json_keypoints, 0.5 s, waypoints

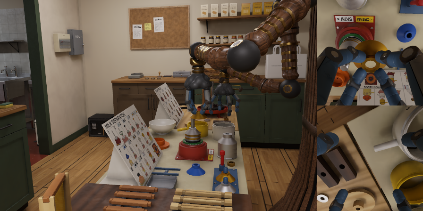R 400 -349 920, -1 0 -100, 93 36 -1, 148, tips 0 -84 179, 84 0 179, 0 84 179, -83 0 179. L 516 167 1030, 0 0 -100, -72 69 0, 30, tips 0 26 178, 25 1 178, 0 -23 178, -25 0 178. Base. Camera 382 1612 1337, 22 -96 -19, -98 -22 -3
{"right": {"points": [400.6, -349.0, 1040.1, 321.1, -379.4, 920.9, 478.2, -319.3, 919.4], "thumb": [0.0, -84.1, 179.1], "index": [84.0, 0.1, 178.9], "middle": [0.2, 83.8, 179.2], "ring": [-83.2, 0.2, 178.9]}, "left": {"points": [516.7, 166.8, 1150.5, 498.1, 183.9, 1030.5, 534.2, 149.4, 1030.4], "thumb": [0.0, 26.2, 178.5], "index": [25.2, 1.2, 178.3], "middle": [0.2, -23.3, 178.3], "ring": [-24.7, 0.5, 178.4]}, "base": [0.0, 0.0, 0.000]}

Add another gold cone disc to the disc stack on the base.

{"right": {"points": [400.5, -350.1, 1040.0, 320.8, -380.3, 920.6, 478.5, -320.0, 919.3], "thumb": [0.0, -84.4, 179.1], "index": [84.1, 0.1, 178.8], "middle": [0.2, 84.2, 179.2], "ring": [-83.6, 0.3, 178.9]}, "left": {"points": [551.3, 104.2, 1159.3, 538.6, 115.9, 1039.2, 564.1, 91.5, 1039.3], "thumb": [0.0, 22.5, 177.1], "index": [21.1, 0.9, 176.5], "middle": [-0.5, -16.5, 175.0], "ring": [-18.8, 0.8, 176.6]}, "base": [0.1, 0.1, 0.000]}
